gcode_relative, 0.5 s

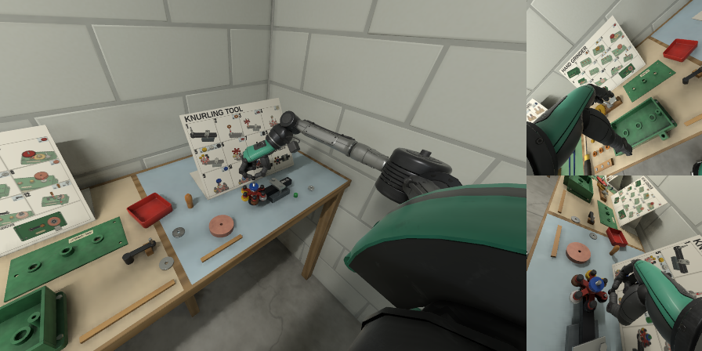R 535 -364 948, 3 7 -100, 47 88 8, 1, tips 17 34 107, 19 56 109, 7 45 63, -10 43 56, -22 41 51. L 439 264 1102, 0 0 -100, -100 0 0, 96, tips 15 12 123, 21 -106 124, 4 -106 125, -13 -107 122, -28 -104 102. Base. Head -38 34. Camera 102 -54 1368, 61 -50 -61, -61 -79 4

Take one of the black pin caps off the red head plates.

T1 G91 G1 X-51.4 Y32.8 Z26.4 A-0.2 B-0.1 C-13.1 S0.0
T1 M100 (thumb) -0.6 -8.9 5.4
T1 M100 (index) -1.1 6.0 5.4
